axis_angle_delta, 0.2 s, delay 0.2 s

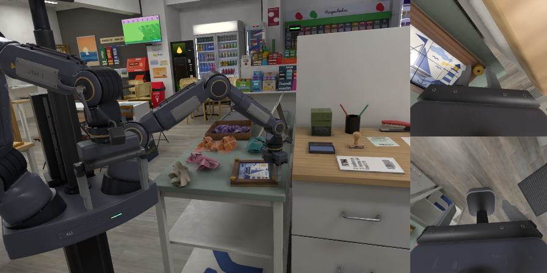R 445 5 306, 0 0 -100, 0 -100 0, 110. L 253 716 44, 0 0 -100, 99 -16 0, 34. Base. Camera 1002 -149 576, -79 55 -28, 59 81 -8

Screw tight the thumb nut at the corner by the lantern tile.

left position: 0.0 -0.1 0.1; rotation: -0.01 0.01 1.00 48.9
base: 0.0 0.0 0.0
